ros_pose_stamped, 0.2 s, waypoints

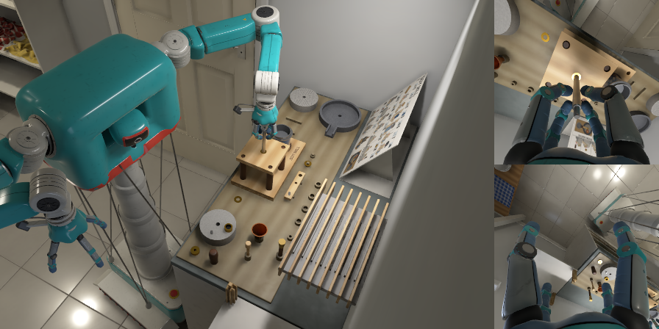R 328 -360 372, 0 0 -100, 0 100 0, 126, tips 0 -73 123, 72 0 123, 0 72 123, -72 0 123. L 378 314 239, 0 1 -100, -99 12 0, 21, tips 0 17 123, 17 0 123, 0 -17 123, -18 0 123. Base. Camera 952 -543 1279, -39 52 -76, 79 61 1
right_pose: {position: {x: 0.3277, y: -0.3603, z: 0.3722}, orientation: {x: 0.000, y: -1.000, z: -0.001, w: 0.002}}
right_gripper: {position: 0.1261}
right_thumb: {thumb_x: 0.0000, thumb_y: -0.0726, thumb_z: 0.1232}
right_index: {index_x: 0.0724, index_y: 0.0000, index_z: 0.1233}
right_middle: {middle_x: 0.0000, middle_y: 0.0724, middle_z: 0.1233}
right_ring: {ring_x: -0.0724, ring_y: 0.0000, ring_z: 0.1233}
left_pose: {position: {x: 0.3778, y: 0.3141, z: 0.2386}, orientation: {x: -0.664, y: 0.747, z: 0.003, w: 0.003}}
left_gripper: {position: 0.0211}
left_thumb: {thumb_x: 0.0000, thumb_y: 0.0175, thumb_z: 0.1229}
left_index: {index_x: 0.0171, index_y: 0.0000, index_z: 0.1230}
left_middle: {middle_x: 0.0000, middle_y: -0.0171, middle_z: 0.1230}
left_ring: {ring_x: -0.0177, ring_y: 0.0000, ring_z: 0.1229}
base: {forward: 0.0000, left: 0.0000, turn_left: 0.000}

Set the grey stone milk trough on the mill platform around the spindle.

right_pose: {position: {x: 0.3278, y: -0.3602, z: 0.3722}, orientation: {x: 0.000, y: -1.000, z: -0.001, w: 0.002}}
left_pose: {position: {x: 0.3777, y: 0.3144, z: 0.2533}, orientation: {x: -0.665, y: 0.747, z: 0.003, w: 0.003}}
left_gripper: {position: 0.0218}
left_thumb: {thumb_x: 0.0000, thumb_y: 0.0177, thumb_z: 0.1229}
left_index: {index_x: 0.0179, index_y: 0.0000, index_z: 0.1229}
left_middle: {middle_x: 0.0000, middle_y: -0.0179, middle_z: 0.1230}
left_ring: {ring_x: -0.0179, ring_y: 0.0000, ring_z: 0.1229}
